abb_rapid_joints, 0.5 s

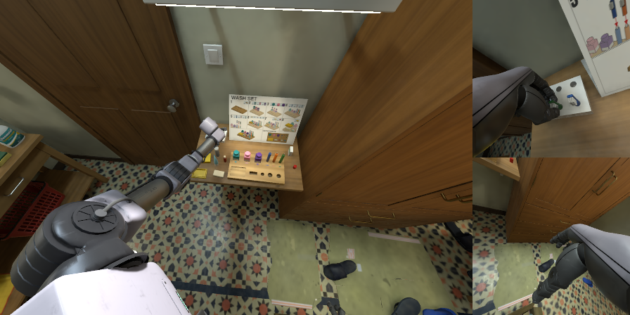R joints -41 21 129 5 -50 17, 270 -330 83, 0 0 -100, 100 0 0, 96, tips 15 -12 123, 26 105 124, 5 106 125, -16 106 122, -40 102 103. L joints 27 25 47 -6 -50 49, 554 595 61, 0 0 -100, -59 -81 0, 8, tips 15 -33 124, 21 -59 125, 5 -54 125, -11 -40 66, -27 -38 59. Torso joints 539. Base. Head 45 60. Camera 207 47 856, 35 36 -87, 71 -70 0
T_ROB_R: MoveAbsJ [-41.2,20.9,128.7,5.5,-49.8,17.0], vmax, fine, tool0;
T_ROB_R: g_MoveTo 96.0;
T_ROB_R: Set_thumb [15.0,-12.1,123.1];
T_ROB_R: Set_index [25.9,105.5,124.4];
T_ROB_R: Set_middle [5.0,106.4,125.3];
T_ROB_R: Set_ring [-16.1,106.2,121.7];
T_ROB_R: Set_little [-39.7,102.0,103.2];
T_ROB_L: MoveAbsJ [27.3,24.8,47.5,-5.6,-50.5,49.4], vmax, fine, tool0;
T_ROB_L: g_MoveTo 8.1;
T_ROB_L: Set_thumb [14.9,-33.1,124.3];
T_ROB_L: Set_index [21.5,-58.6,125.2];
T_ROB_L: Set_middle [5.0,-53.7,125.2];
T_ROB_L: Set_ring [-11.3,-40.2,65.6];
T_ROB_L: Set_little [-27.1,-38.0,59.2];
Set_torso [539.1];
Set_base [0.0,0.0,0.0];
Set_head [45.3,59.9];

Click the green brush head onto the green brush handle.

T_ROB_R: Set_thumb [15.0,-12.0,123.1];
T_ROB_R: Set_index [25.9,105.4,124.4];
T_ROB_R: Set_ring [-16.1,106.2,121.8];
T_ROB_L: MoveAbsJ [25.3,26.1,57.5,-3.7,-58.7,48.8], vmax, fine, tool0;
T_ROB_L: g_MoveTo 0.0;
T_ROB_L: Set_thumb [16.0,-47.0,120.0];
T_ROB_L: Set_index [20.6,-49.3,122.2];
T_ROB_L: Set_middle [5.0,-50.3,122.9];
T_ROB_L: Set_ring [-11.4,-40.3,60.4];
T_ROB_L: Set_little [-27.2,-38.0,54.6];
Set_base [0.1,-0.1,0.0];
